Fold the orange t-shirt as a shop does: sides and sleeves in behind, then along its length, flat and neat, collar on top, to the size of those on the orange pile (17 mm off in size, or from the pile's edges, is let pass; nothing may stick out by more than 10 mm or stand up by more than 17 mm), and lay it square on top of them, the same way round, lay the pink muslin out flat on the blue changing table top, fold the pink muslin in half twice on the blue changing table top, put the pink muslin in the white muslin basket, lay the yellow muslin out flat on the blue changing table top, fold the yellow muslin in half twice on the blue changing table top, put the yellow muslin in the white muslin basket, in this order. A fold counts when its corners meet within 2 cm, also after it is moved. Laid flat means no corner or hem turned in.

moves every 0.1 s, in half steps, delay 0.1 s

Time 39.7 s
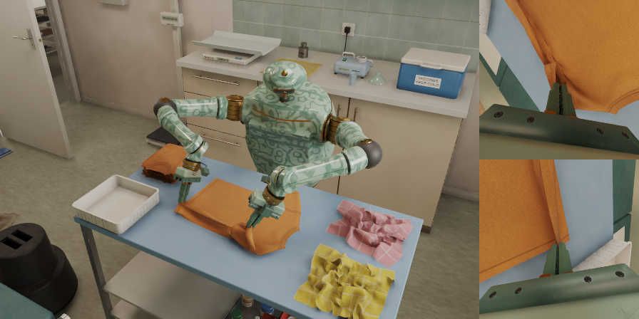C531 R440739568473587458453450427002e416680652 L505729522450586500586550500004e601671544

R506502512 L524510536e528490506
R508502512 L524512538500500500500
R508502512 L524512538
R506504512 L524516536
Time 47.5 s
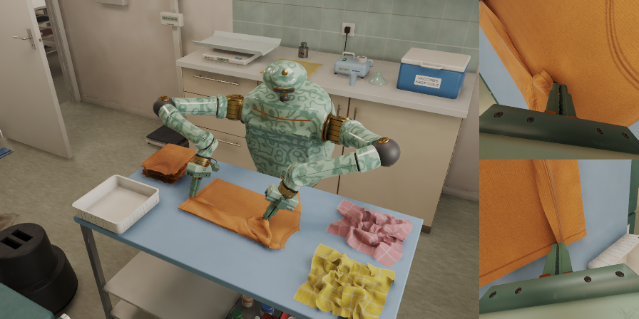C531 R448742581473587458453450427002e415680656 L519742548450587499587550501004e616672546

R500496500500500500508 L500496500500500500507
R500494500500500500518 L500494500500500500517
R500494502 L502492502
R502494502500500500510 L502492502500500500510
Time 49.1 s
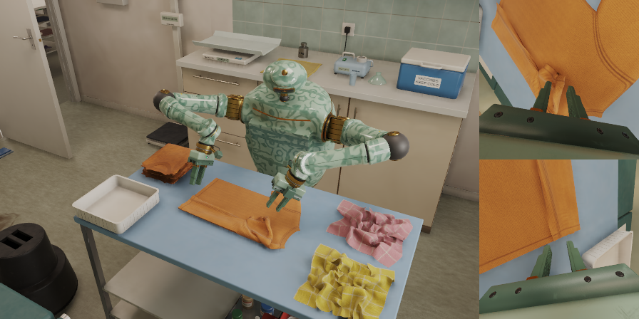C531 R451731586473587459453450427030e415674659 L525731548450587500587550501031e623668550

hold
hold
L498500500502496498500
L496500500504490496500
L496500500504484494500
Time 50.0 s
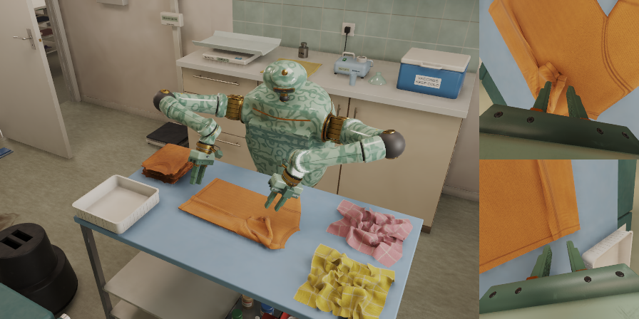C531 R452731586473587459453450427030e415674660 L524731548455589497588545517031e619666549

L492500498508476492500
L492502498508476492500
L492502498508476492500e472482500
L492504498508474492500e472482500
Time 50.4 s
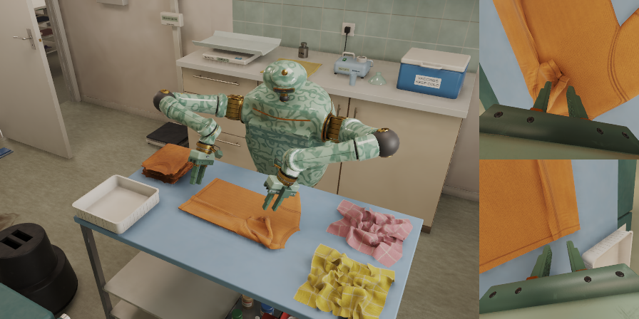C531 R452731586473587459453450427030e415674660 L522732547461592495586538535031e614664548

L492504498508472492500e474490498
L492504498510472490500
L492506498510472490500
L492506498510470490500
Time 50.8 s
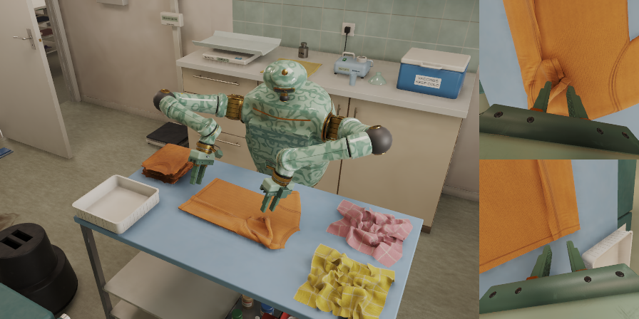C531 R452730586473587459453450427030e415674660 L520733546468595495579529554031e608661548

L492506498510470490500
L492506498510470490500
L492508498510470490500
L494508498510470490500
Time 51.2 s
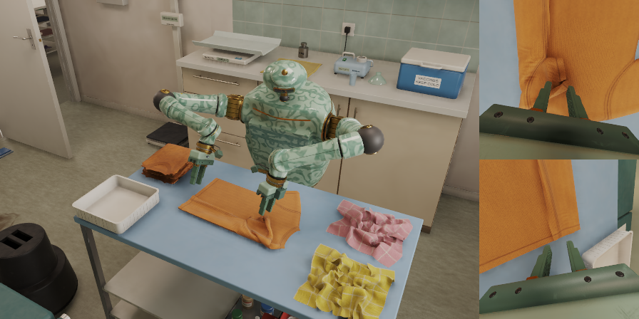C531 R452731586473587459453450427030e415674660 L518735546478597496565518574031e600661547

L494508498510470490497
L492508498510470490500
L494508496510470490500
L494508496506470492500
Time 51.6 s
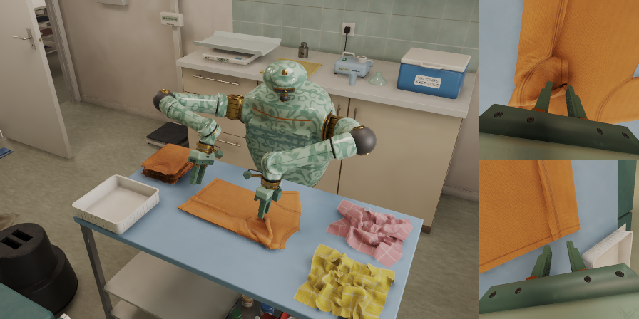C531 R452731586473587459453450427030e415674660 L516736545485599499550509586028e595661547

L496510498504470492500
L496512500502472492500
L496512498502474492500
L496510498500474494500
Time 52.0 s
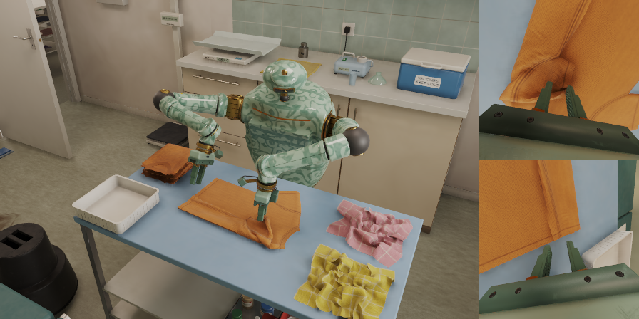C531 R452731586473587459453450427030e415674660 L515739544491600499530503595028e590662547

L496510498500474494500
L496512500502476494500
L496512500502480494500
L498510498500482496500
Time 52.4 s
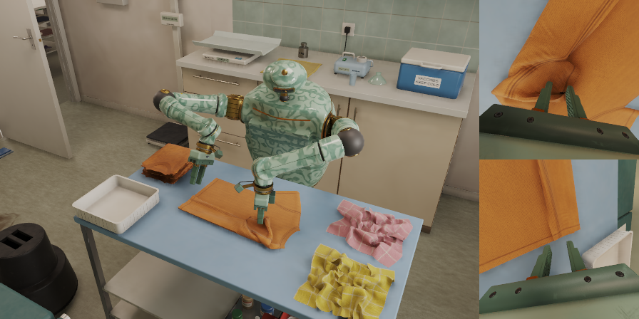C531 R452731586473587459453450427030e415674660 L514742544496600499512501599028e586663547

L498510500500482496500
L498508500502482496500
L500508500502486496500e488500502
L508504500500492498500e500494502
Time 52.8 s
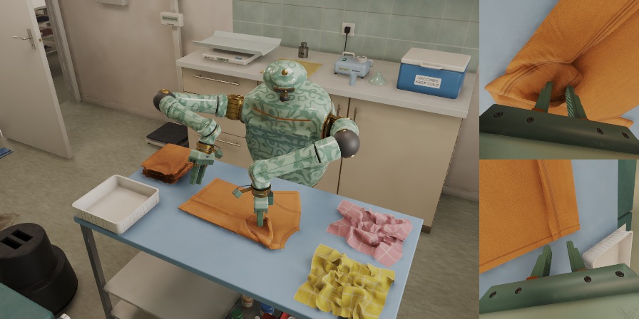C531 R452731586473587459453450427030e415674660 L514744544500600500498500600028e582664547

L516500500
L520498502
L520500502
L520500502
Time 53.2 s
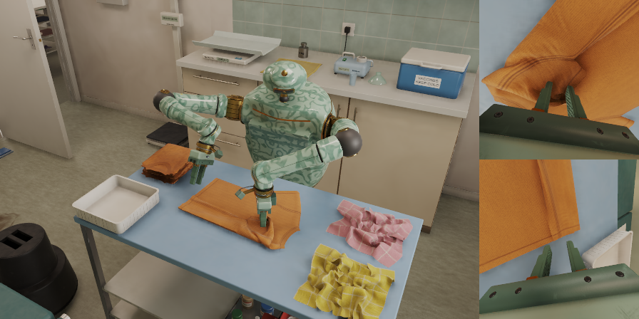C531 R452730586473587459453450427030e415674660 L517744544500600500497500600028e585663547

L520500502
L518500504
L518500502
L520498502
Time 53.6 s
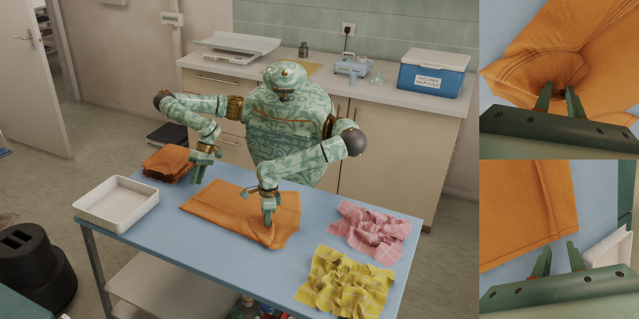C531 R452731586473587459453450427030e415674660 L521745544500600500497500600028e588662547

L520498502
L520498502
L520500504
L520500502
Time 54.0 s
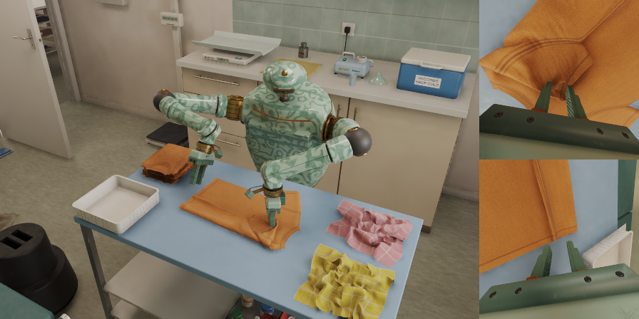C531 R452731586473587459453450427030e415674660 L525744544500600500497500600028e592662547

L518500502
L518498502
L520498504
L520498502
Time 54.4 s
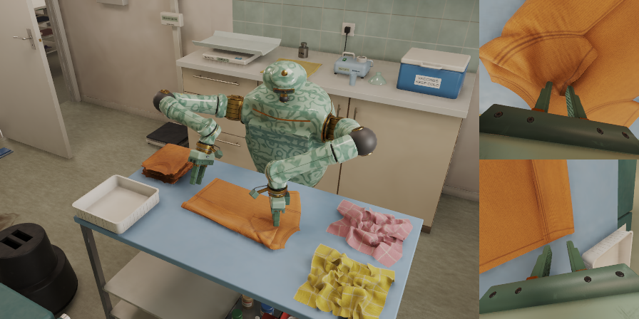C531 R452731586473587459453450427030e415674660 L529744545499600500497500600028e596662547

L520498504
L522488508
L524474516
L526456528
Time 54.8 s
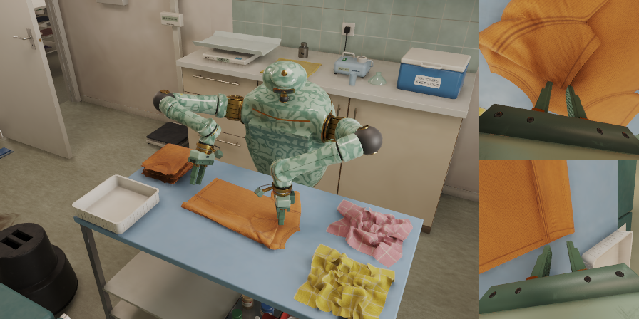C531 R452731586473587459453450427030e415674660 L533743546500600500497500600028e600661547

L526450538
L518466526
L506488510
hold
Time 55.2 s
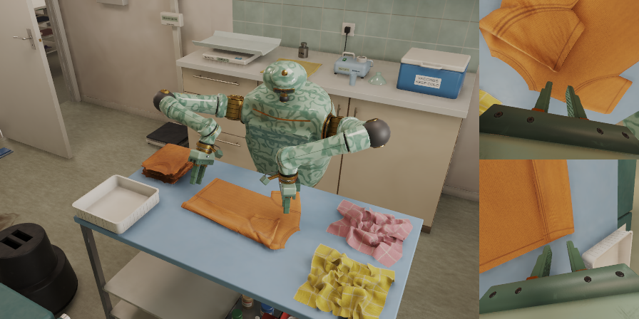C531 R452730586473587459453450427030e415674660 L538735551499600499497501600028e606656550

R500500500
B499500500
B491500500
B477500500
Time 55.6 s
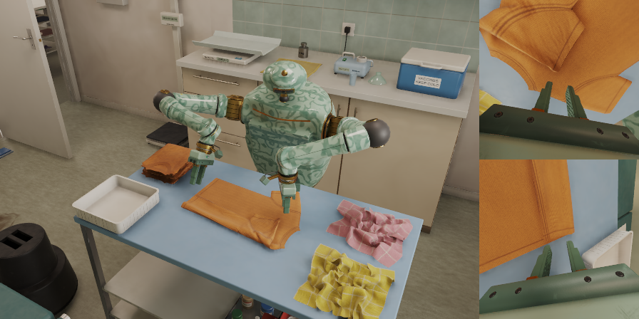C531 R452731586473587459453451427030e415674660 L537735551500600500497500600028e606656550

B466500500
R504494508498498502500 B466500500
L502498502 B478500500
R498504496500500500500
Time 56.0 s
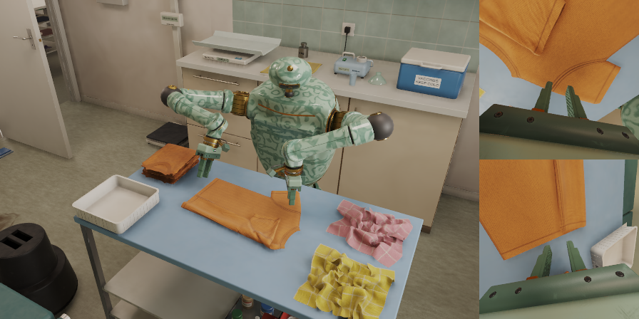C531 R459730599472586458454449427030e422674672 L544735564499600499497501600028e613656562

hold
hold
hold
hold
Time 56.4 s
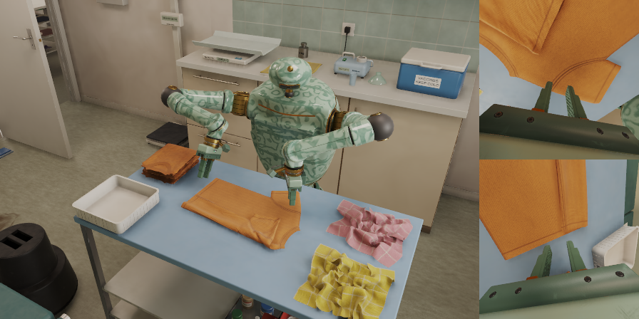C531 R458731598472587458453450427030e422674672 L544735563500600500497500600028e613656562

hold
hold
hold
R508504510506500496500 L506502518498500500500
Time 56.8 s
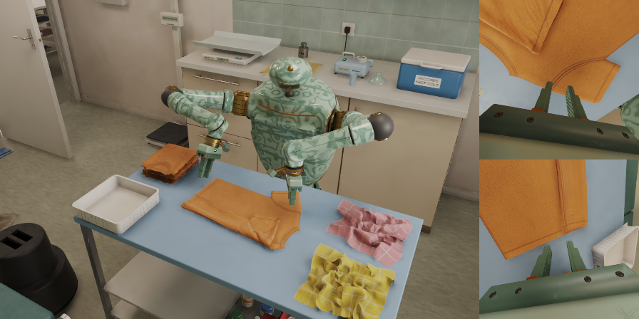C531 R458731598472587458453450427030e422674672 L544735563500600500497500600028e613656562

R516510520512500492500 L510504534
R524514530518500488500 L514506548496502500500
R528516534520500486497 L516508556494502500500
R530518538522500484500 L518510562494502500500
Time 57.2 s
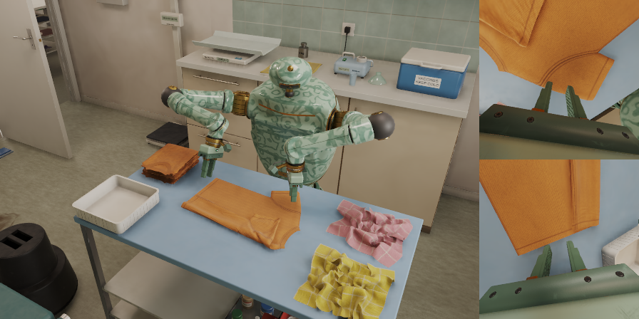C531 R463734604479593469450462422028e422675671 L547737573500600497498503600028e613655563

R530520538524500484500 L518510564494502498500
R530520538524500484500 L518510564496502498500
R528518536524500484500 L516508560496502500500
R524514532520500488500 L516506552496502500500
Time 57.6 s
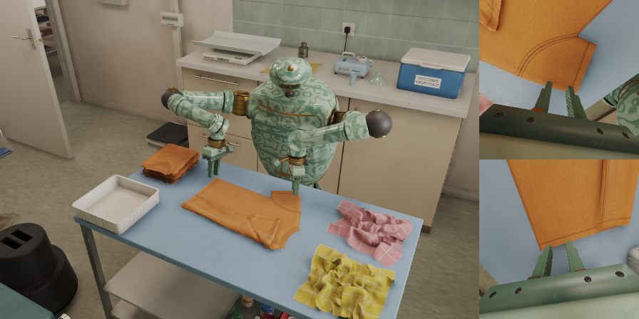C531 R469738611491598485447483417027e422677670 L550739586500600493499507600028e610654563

R520510524516500490500 L514506542
R512506514 L506504524
L502500508500500500500
hold
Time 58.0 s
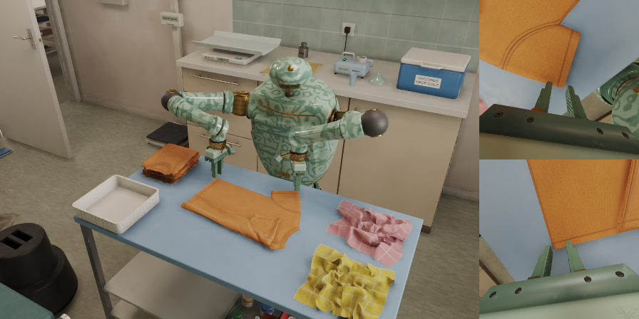C531 R471740615495600492446491416027e422678669 L552740591500600491500509600028e608653563

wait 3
R500500500 L500500502
hold
hold
R500500502
hold
hold
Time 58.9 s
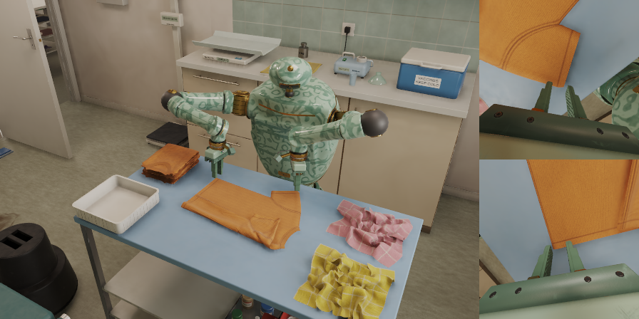C531 R471740615495600492446491416027e422678669 L552740591500600491500509600028e608653563

R500516504502500498500 L502516498e494502498
R500528508 L504530498
R500522506 L504522500
R500508504 L502508500
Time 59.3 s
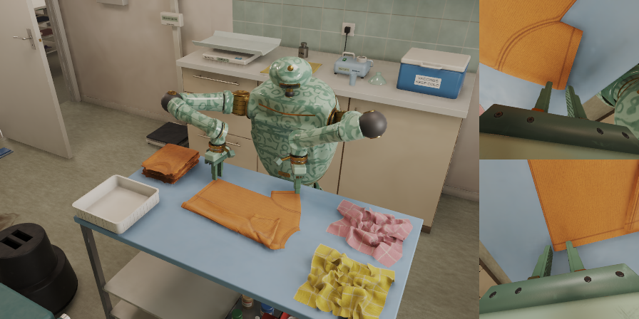C531 R471744616496600493446492416027e421679669 L552744591500600492500508600028e607654562

hold
hold
hold
R500500500 L500500502500498500500
R500502500 L502502502
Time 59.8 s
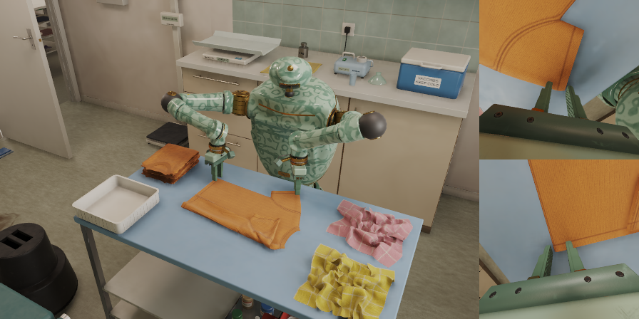C531 R471744616496600493446492416027e421680669 L552744591500600491500509600028e606655562

R500504502 L502504500
R500504502 L500504500
R500504500 L500504500
R500504500 L500504500
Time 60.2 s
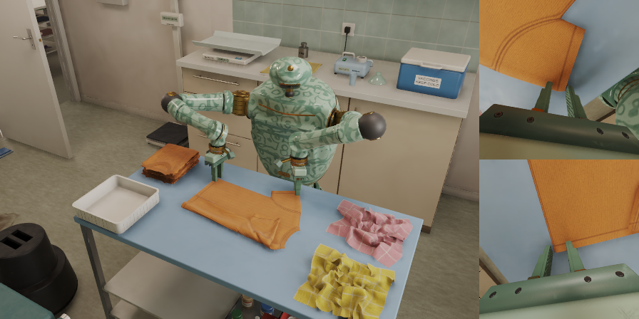C531 R471745616496600493446492416027e421680669 L552745591500600491499509600028e606656562

R502504500 L500504500
R502504500 L500504500
R500504500
R500506500 L502504500
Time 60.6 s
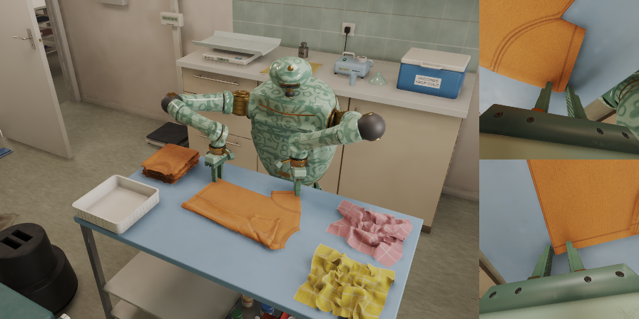C531 R471746616496600493446492416027e421681669 L552746591500600491499509600028e606656561

hold
R500504500
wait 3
R500504500500500500500
R500504500504500498500 L500504500506502498500
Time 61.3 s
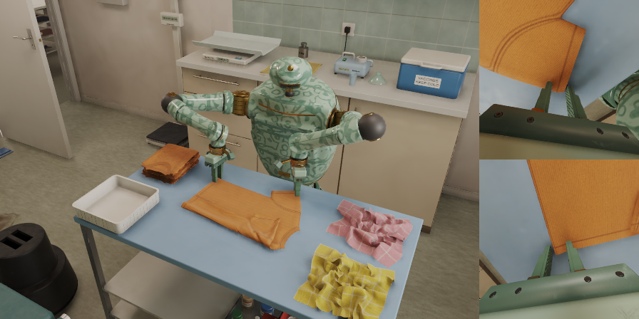C531 R471746616496600494446492416027e421681669 L552746591500600492499508600028e606656561

R498504500504500496496 L500502500506502498496
R498502498 L502502498
R498502498498500500494 L500502496500500500495
R498504498 L500502496498500500500
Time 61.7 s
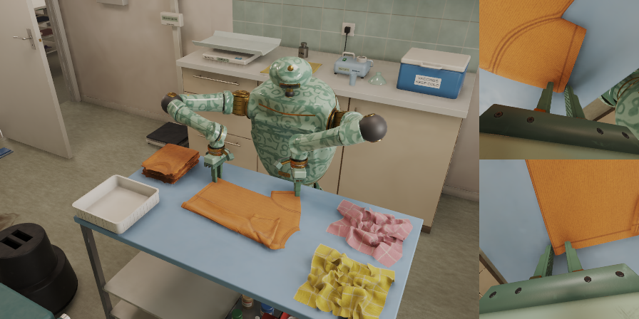C531 R471746615497600495446494416020e421681669 L552746590501600494500506600020e607657561

R498504498498500502496 L500504496498500500496
R498504496 L500504494498500500500
R498504496498500502496 L500502494498500500496
R496504496 L500502494496500500500
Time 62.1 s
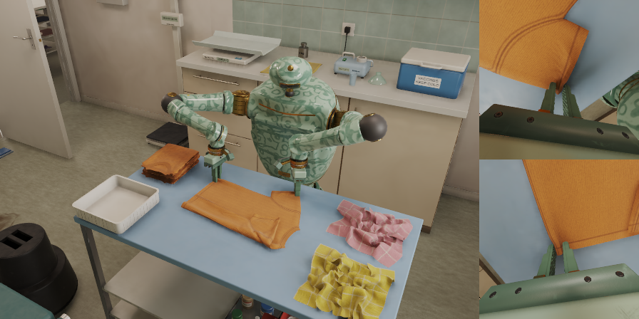C531 R470746615496600493446492416012e421681669 L552746590500600493500507600011e607657561

R496504496498500502497 L500504494494500500497
R496504496496500502500 L500504494494500500500
R498504496496500502497 L500504494496500500497
R498504496 L500502494
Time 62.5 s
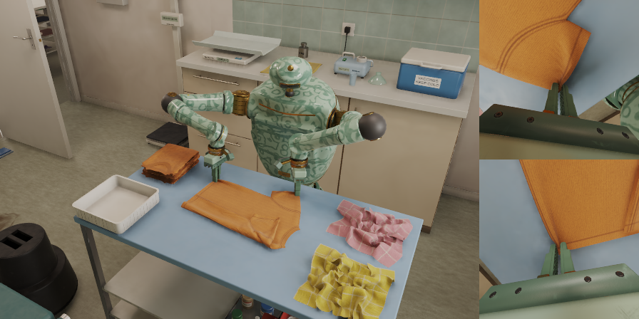C531 R470746614494599491446489416003e421681669 L552746589500599489500511599004e606656562

R498506496 L500504494
R498504496
R498504498
hold
hold
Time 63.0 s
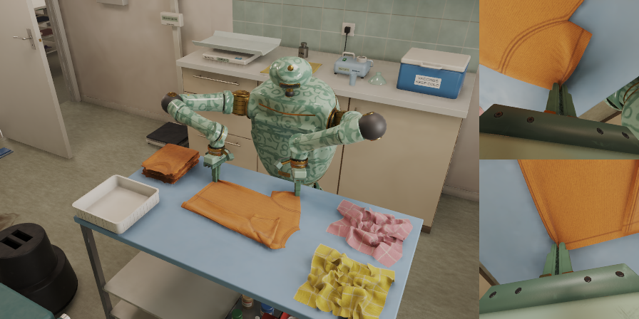C531 R469746613494599491446489416003e421681669 L552746588500599489500511599004e606656561

hold
hold
hold
R498506498
hold
R498504498
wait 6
R500506500
hold
hold
hold
R498504500
hold
hold
hold
hold
R500506500
hold
hold
hold
hold
R500504500
hold
hold
hold
hold
R498506500
hold
hold
R500504500
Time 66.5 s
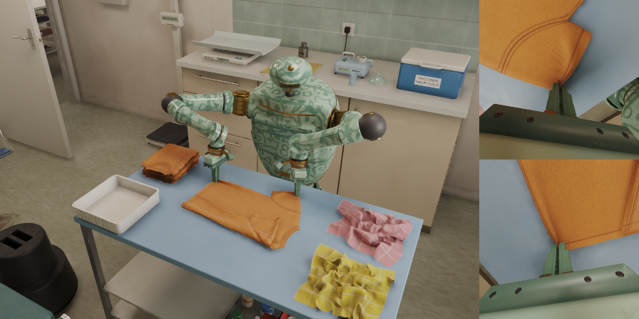C531 R469746613494599491446489416003e421681669 L552746588500599489500511599004e606656561

hold
hold
R500506500
hold
hold
R498504500
hold
hold
R500506500
hold
hold
R500504500
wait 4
R498502498 L500490496500504498500
R498498498502500498500 L498474494502510498500
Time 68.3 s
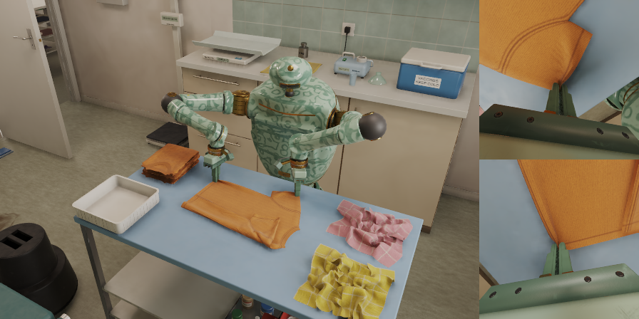C531 R469746613494599491446489416003e421681669 L552746588500599489500511599004e606656562

R498494498 L496464494502512498500
R500492500502500500500 L496462494502514498500
R500490500504500500500 L494464492502514498500
R498490496504500498500 L492464488504514498500
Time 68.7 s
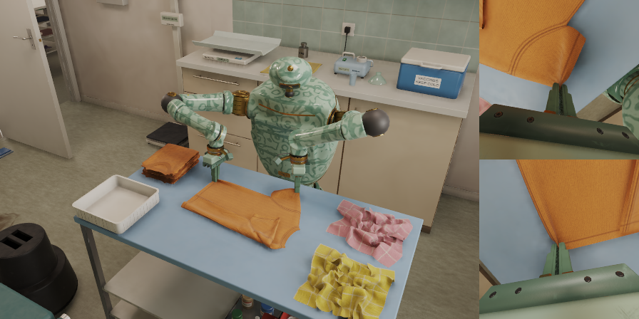C531 R469745613495600492446491416003e421680668 L551739586501600490510509599004e610652564

R498492496 L490466486504514498500
R498492496504500496500 L490466484504514496500
R496490496 L488468482504514496500
R496490494504500496500 L486468480506514496500
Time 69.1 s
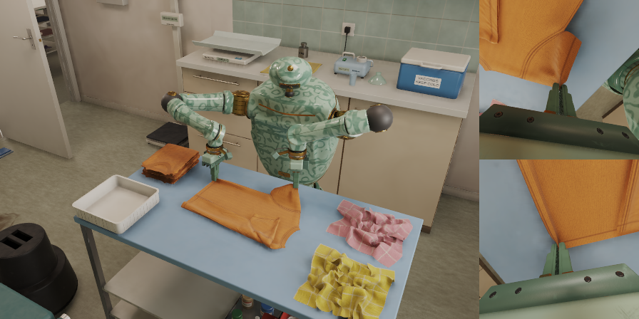C531 R469743612497600495446494416003e421680668 L550732584502600493519507598004e612650565

R496492494506500496500 L484470478506514498500
R496492492506500496500 L484472476506514498500
R496492492506500498500 L482474472506514498500
R496492492506500496500 L480476470504514496500
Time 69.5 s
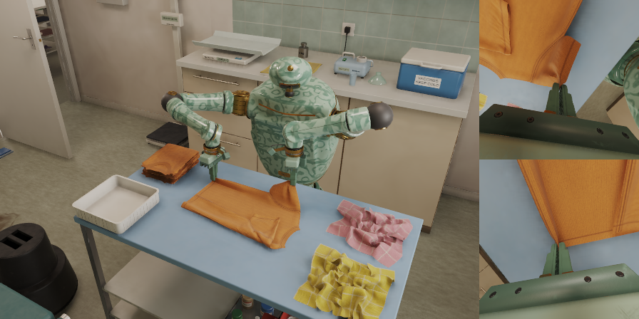C531 R468741610499600499446498416003e422679667 L546726579504600497529502596004e612649566

R494492492506500496500 L480478470504514496500
R494492492506500496500 L480478470506514498500
R494494492506500496500 L480482468504514498500
R494494492506500496500 L478484466504514498500
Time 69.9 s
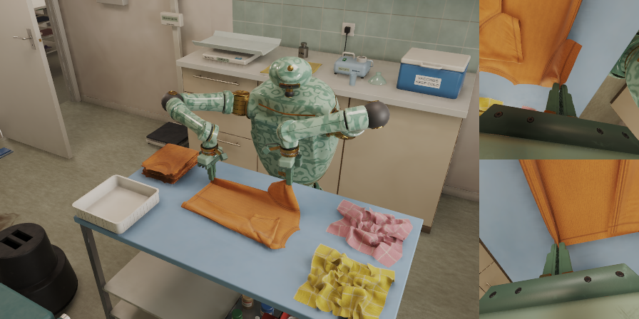C531 R466740609502600503446504416003e423678665 L542721572506600501539497592004e609648566

R494496492508500496500 L476486466504514496500e472492504
R494496490508500496500 L476488464504514498500
R494496490508500494500 L478490464504514498500
R494494490506500494500 L478494464504514498500
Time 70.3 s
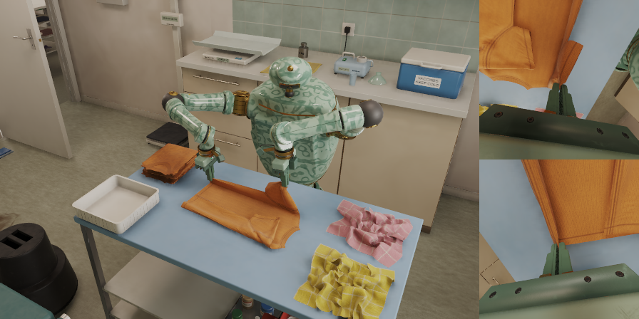C531 R465739607505599509446510416003e423678663 L537718564508600503548493588004e603647567

R494496492506500496500 L476496464502514498500
R494498490506500496500 L476498464502514498500
R494498490508500496500 L476500464502516498500
R494500492508500496500 L476502464502514498500
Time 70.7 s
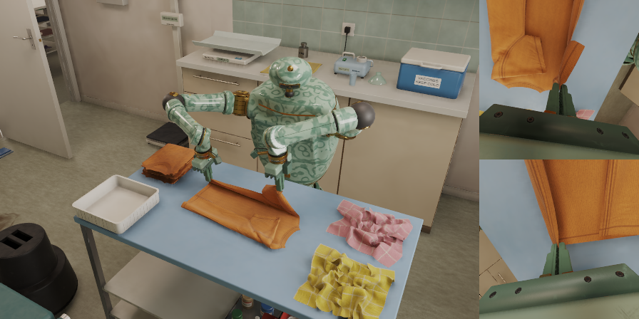C531 R464738604509599514447516417003e424677661 L532717556511599505556489582004e596648566

R494500492508500496500 L478506464502514498500
R494500492506500494500 L478508466502514498500
R494500490506500494500 L480512468502514498500
R494502490506500496500 L480514468502514498500
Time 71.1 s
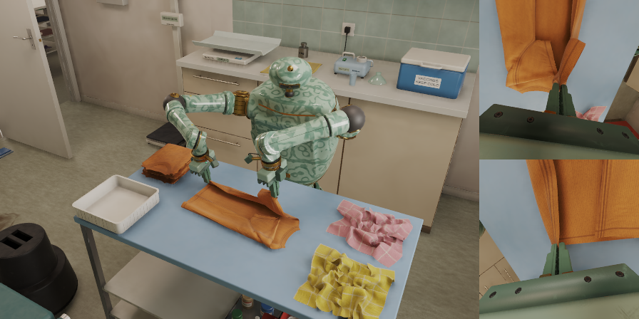C531 R462738602513597519447523418003e426677658 L527718549513599506564487575004e588651566

R496502492506500496500 L480516468502514498500
R496502494506500496500 L480516470502514498500
R494502494506500496500 L482520474502514498500
R494504494506500498500 L482522474502514500500
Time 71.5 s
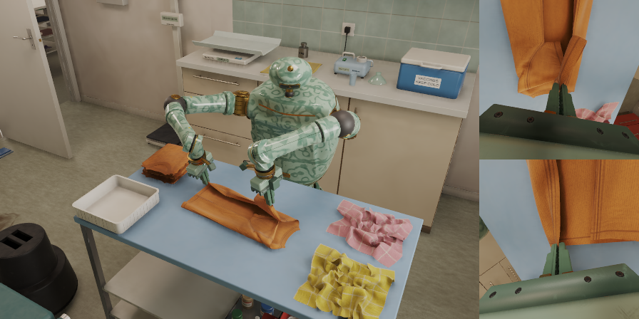C531 R461739600516596524448529419003e427678655 L523722542516598507571483568004e580656565

R496504494506500498500 L484524476502514500500
R498504494504500496500 L486526478504514500500
R498504494504500496500 L488526480504514500500
R498506496504500498500 L488528482502514500500
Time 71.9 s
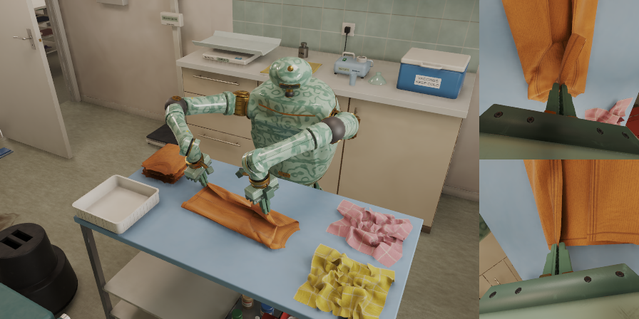C531 R460740599518594528449533421003e428678652 L519727536517598508578481560004e573662565

R498506498504500498500 L492530484502514500500
R498506498 L492530488502514500500
R498506498502500498500 L494532490502514500500
R500506500 L496534492502516500500e488534494
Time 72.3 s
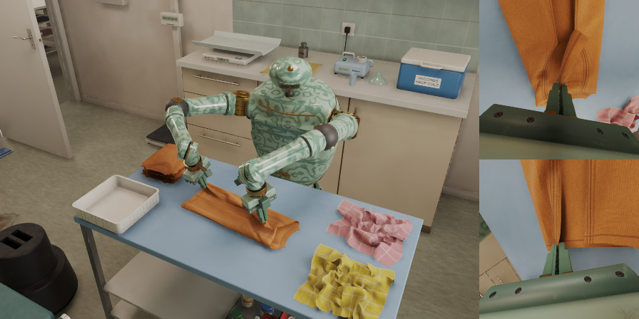C531 R459741598520593530449536422003e429679650 L517734533518598509583480551004e568668565

R500508500502500500500 L498534494502514500500
R500508500 L498530498502512502500
L498518500
L500506502500504500500
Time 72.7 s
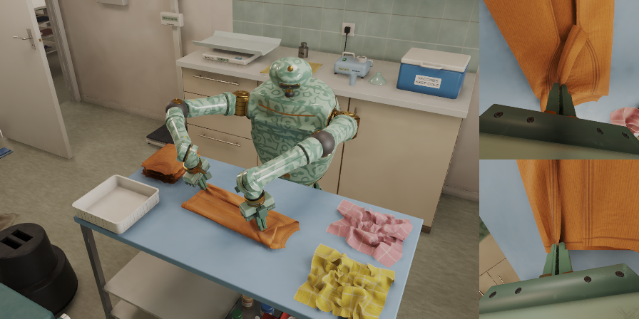C531 R459743597520593532450537422003e429680650 L516742531519598509589479541004e566674564

L502500502500502500500
hold
L500498500
hold
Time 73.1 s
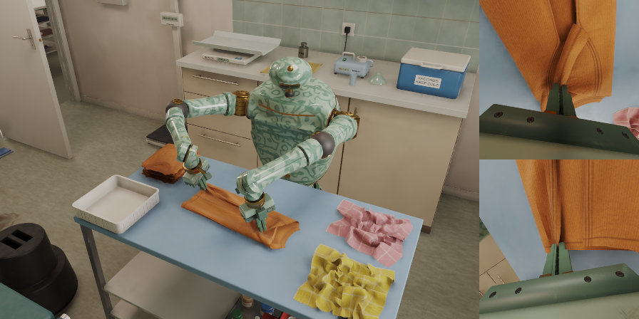C531 R459743597520593531450537422003e429680650 L516742531519598508589479540004e566674564

hold
hold
hold
R498496496
R496496492500500500506 L500498500500500502510
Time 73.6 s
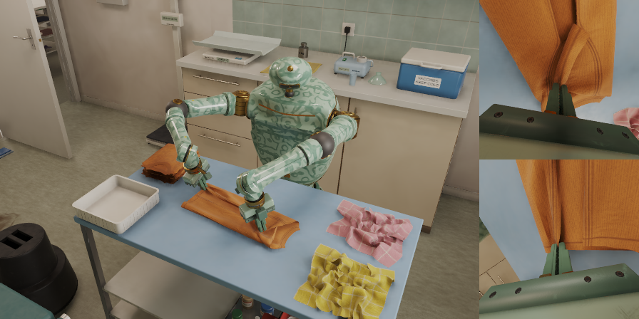C531 R459743597520593531450537422003e429680649 L516742531519598508589479540004e566674564

R496498492494500504500 L500498500500500502506
R496498494488500508511 L498498500500500500506
R494496494482500510500 L492498500498500502500
R494498492480500512500 L488498498496500508500
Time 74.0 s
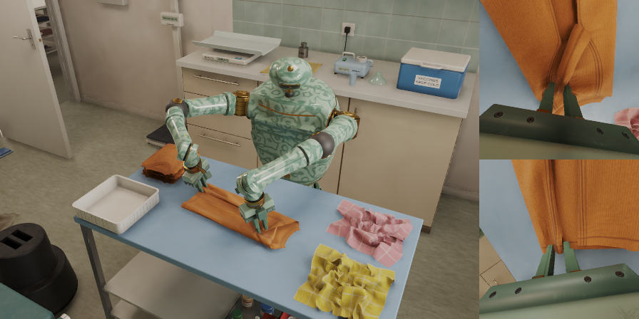C531 R458743595517595526449531420018e429680650 L516742531519598508589480541018e566675564

R494500490480500512500 L486498496496500510500
R494500488480500512500 L484498494494500512500
R492500490482500512500 L482500496494500514500
R494500490484500512500 L480498496494500514500
